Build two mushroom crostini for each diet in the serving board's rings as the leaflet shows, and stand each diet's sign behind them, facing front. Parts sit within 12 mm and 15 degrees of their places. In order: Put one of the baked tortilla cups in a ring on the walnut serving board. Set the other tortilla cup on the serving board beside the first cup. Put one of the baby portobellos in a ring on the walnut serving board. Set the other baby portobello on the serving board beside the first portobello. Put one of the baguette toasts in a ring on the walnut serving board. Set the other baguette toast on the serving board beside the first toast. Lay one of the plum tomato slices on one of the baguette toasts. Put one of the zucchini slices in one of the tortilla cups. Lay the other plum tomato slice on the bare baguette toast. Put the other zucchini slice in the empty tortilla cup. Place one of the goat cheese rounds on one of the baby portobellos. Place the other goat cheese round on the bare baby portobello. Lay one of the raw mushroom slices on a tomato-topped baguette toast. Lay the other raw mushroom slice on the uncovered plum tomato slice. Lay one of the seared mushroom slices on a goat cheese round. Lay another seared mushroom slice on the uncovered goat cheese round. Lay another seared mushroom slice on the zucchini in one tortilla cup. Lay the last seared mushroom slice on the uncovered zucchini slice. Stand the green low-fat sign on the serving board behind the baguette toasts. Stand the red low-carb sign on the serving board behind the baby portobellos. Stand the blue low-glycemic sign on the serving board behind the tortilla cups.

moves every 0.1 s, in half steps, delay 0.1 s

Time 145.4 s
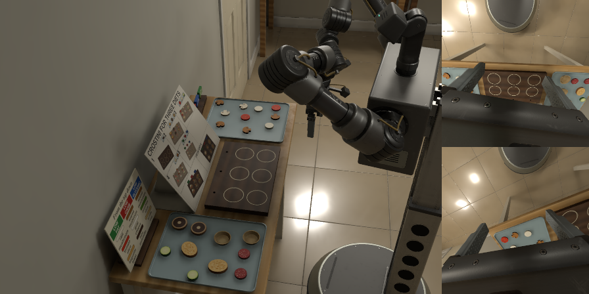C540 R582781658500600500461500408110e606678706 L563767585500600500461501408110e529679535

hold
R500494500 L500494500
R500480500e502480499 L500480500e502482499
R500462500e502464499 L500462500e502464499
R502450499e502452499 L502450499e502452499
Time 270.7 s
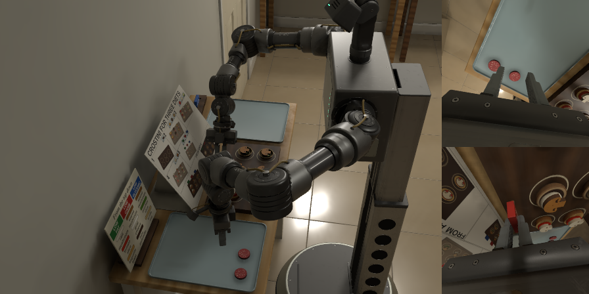C540 R480822601490586451598500479011e510742689 L482807500500600500487500599042e515713455

hold
hold
R500500500500500500519
hold
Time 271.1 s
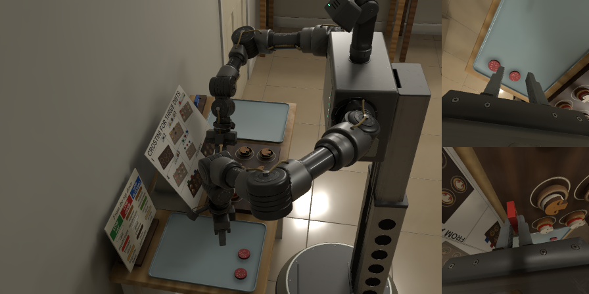C540 R480823601490587451598500479015e510742689 L482807500500600500487500599042e515713455

hold
hold
R501496502
R501476502e497476504
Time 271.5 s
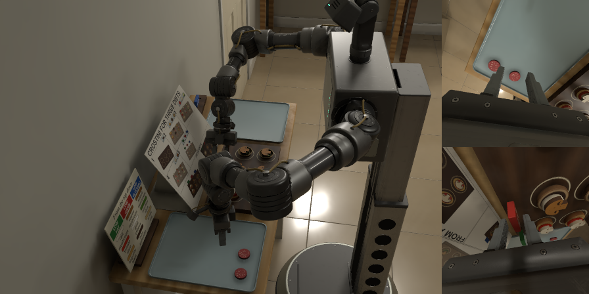C540 R480823601490587451598500479030e510742689 L482807500500600500487500599042e515713455

R503456510500504500500
R506446544500510500500
R514454587500514500527
R516472622500518500500
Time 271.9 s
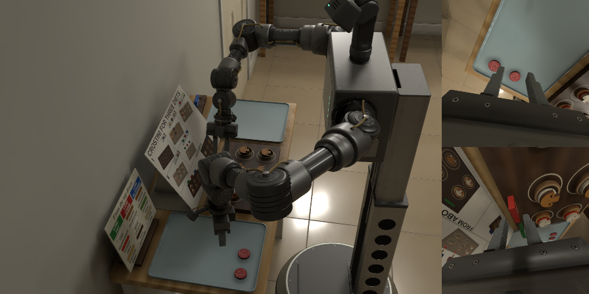C540 R481814609487587452596500473030e513735697 L482807499500600500487500599042e515713455

R519488636500520500500e571482610
R519498640500522500500
R518500639500524500500
R519502636500526500500
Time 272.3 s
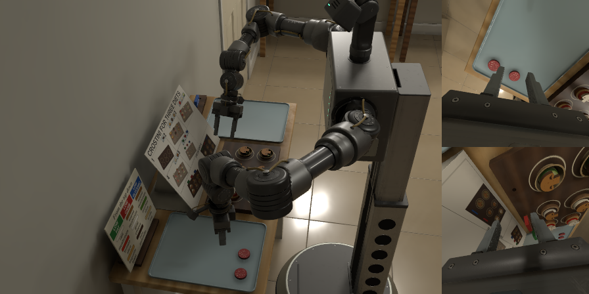C540 R485812637479586454591500459057e529733719 L482807500500600500487500599042e515713455

R521500639500528500500e600490584
R519500640500528500500
R514500639500528500500
R493500638500528500500
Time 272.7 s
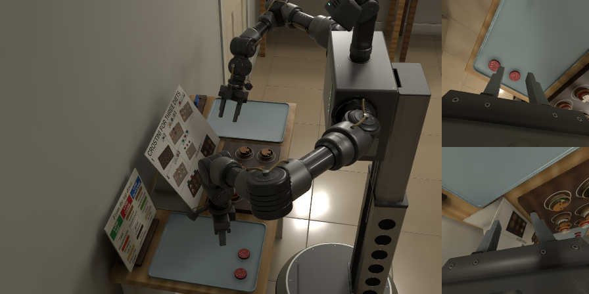C540 R489812665470586459581500442057e550732735 L482807500500600500487500599042e515713455

R467498631502528499500
R431500617502528499500
R405500601500526500500e475492490
R390500589500524500500
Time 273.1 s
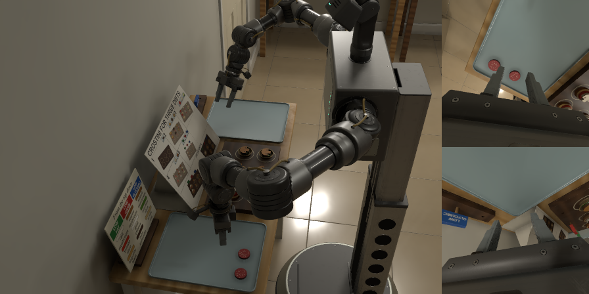C540 R478812689464586465569500428057e556731738 L482807500500600500487500599042e515713455

R388498585500524500500
R402502576502522499500
R420504563503518501500
R445512541501514502500
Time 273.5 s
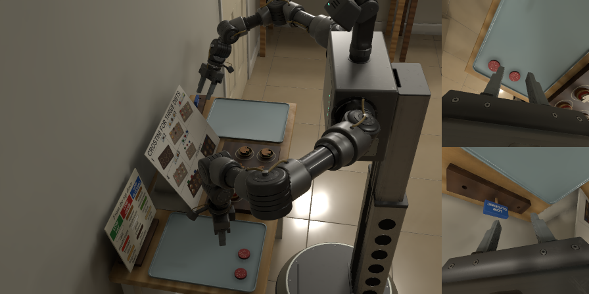C540 R458812705459587471558500418057e545731732 L482807500500600500487500599042e515713455

R467516523501508502500
R485514510
hold
hold
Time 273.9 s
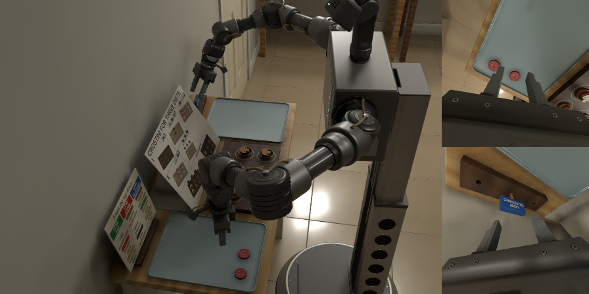C540 R453815708458586473555500416057e542733729 L482807500500600500487500599042e515713455

hold
hold
R496510497
R492522497
R494532496
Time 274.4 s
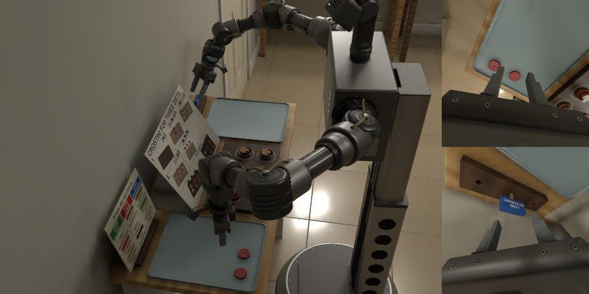C540 R453816708458586473555500416057e541734728 L482807500500600500487500599042e515713455

R496534497
R500528500
R500520500500502500460
R502510499500502500460
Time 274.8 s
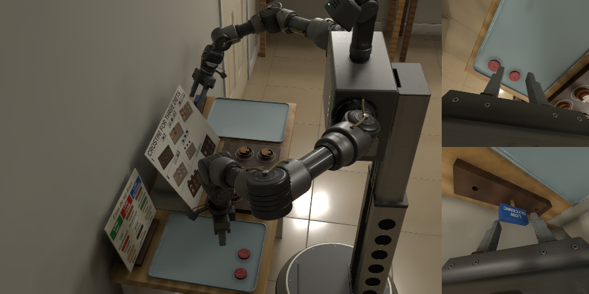C540 R452822708458587473555500416057e540738727 L482807500500600500487500599042e515713455

R502504499500500500460
R500498500500500500466
hold
hold
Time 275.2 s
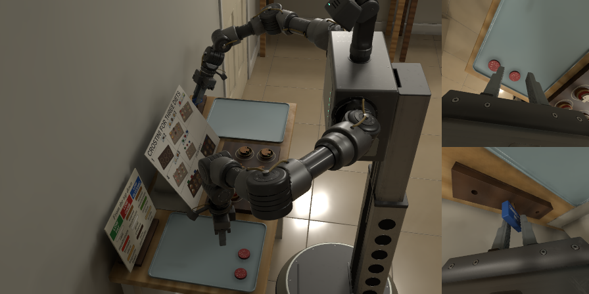C540 R452823708458587473554500416012e540738727 L482807500500600500487500599042e515713455

R500496500
R500476500
R504454496e510466511
R532442475500498500500
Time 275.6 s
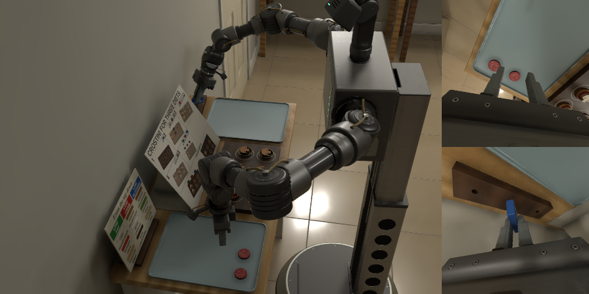C540 R452820708458587473554500416011e540735728 L482807500500600500487500599042e515713455

R566448449500494500500
R593466426500484500500
R605486416500476500500
R613500409499470498500
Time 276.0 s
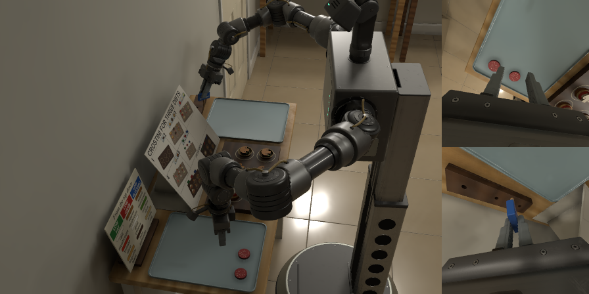C540 R466811697459587471559501420011e551731735 L482807500500600500487500599042e515713455

R610502407497466499500
R592502393497462499500e509498504
R571502379499460498500
R538500367499460498500
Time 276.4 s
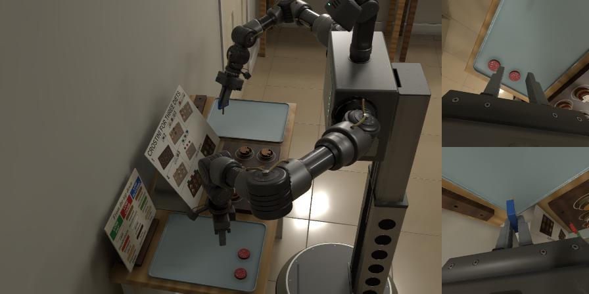C540 R486812677467586462577501436011e555731737 L482807500500600500487500599042e514713455

R510502360499460498500
R492502363500460500500e401504436
R488502374500462500500
R490500391500466500500
